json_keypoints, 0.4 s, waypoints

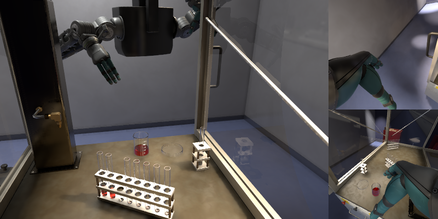R 437 -326 297, 8 47 -88, 98 -20 -1, 96, tips 15 -12 123, 21 106 124, 4 106 125, -13 107 122. L 364 148 445, 1 -12 -99, -67 -74 9, 96, tips 15 12 123, 21 -106 124, 4 -106 125, -13 -107 122. Camera 1327 -583 501, -82 44 -36, 47 88 0
{"right": {"points": [426.4, -382.2, 402.8, 379.6, -315.0, 297.6, 493.4, -337.6, 296.6], "thumb": [14.9, -12.0, 123.1], "index": [21.1, 105.6, 124.2], "middle": [3.9, 106.3, 125.3], "ring": [-12.6, 106.7, 121.6]}, "left": {"points": [363.4, 162.6, 563.8, 325.5, 105.0, 449.7, 403.2, 190.5, 439.7], "thumb": [15.0, 12.0, 123.1], "index": [21.1, -105.6, 124.2], "middle": [4.0, -106.2, 125.3], "ring": [-12.6, -106.9, 121.5]}}

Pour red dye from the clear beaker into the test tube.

{"right": {"points": [486.2, -301.6, 402.7, 428.7, -243.4, 297.5, 544.6, -245.9, 296.7]}, "left": {"points": [329.4, 223.7, 563.9, 302.0, 160.5, 449.8, 363.5, 258.3, 439.8]}}
